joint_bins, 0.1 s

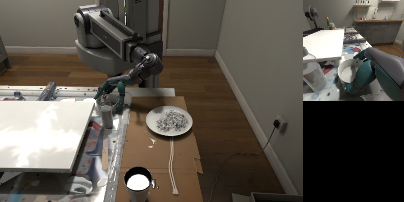R joints -83 83 13 -52 -107 161, 280 416 34, 64 14 -76, 33 -94 11, 83, tips 16 0 122, 22 99 120, 5 96 123, -12 94 120, -28 94 102. Torso joints 486. Camera 669 1051 556, -57 -58 -58, -72 70 1

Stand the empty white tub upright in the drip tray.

128 128 128 128 128 128 190 128 125 128 129 129 127 128 131 128 128 128 128 128 128 128 128
